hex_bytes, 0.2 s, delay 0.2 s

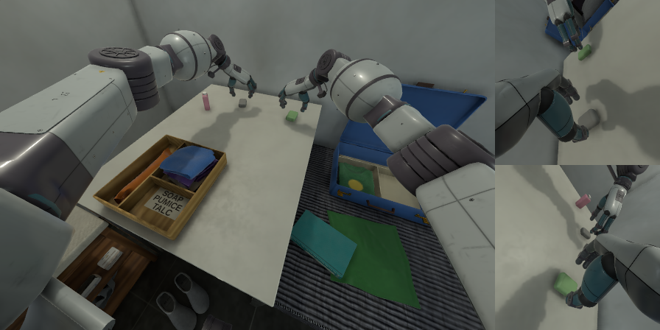R 224 417 749, 16 93 32, -89 -1 46, 73, tips 21 11 153, 30 105 154, 5 105 154. L -31 417 881, 3 93 35, -100 1 6, 68, tips 21 -14 153, 30 -102 155, 5 -102 154. Base. Head 22 49. Camera 501, 0 75 66, 100 0 0

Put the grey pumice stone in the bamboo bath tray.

80080080080080080061F8008008008008008008008008008008008008008008006D3800800800800800800800800800800800800800800
